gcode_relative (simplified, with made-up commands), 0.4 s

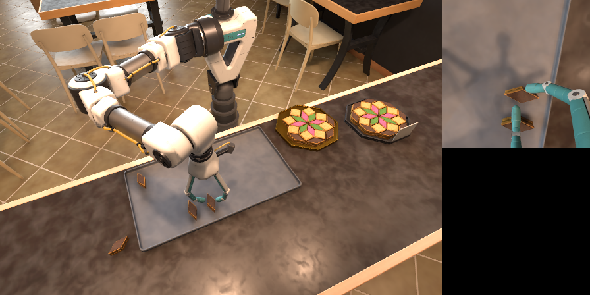R 579 -332 40, 2 4 -100, 89 -45 0, 112, tips 0 -138 177, 21 12 200, -21 12 200. Base. Camera 950 -452 721, -59 26 -77, 44 90 -4

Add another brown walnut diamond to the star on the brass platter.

G91 G1 X0.1 Y0.2 Z-6.9
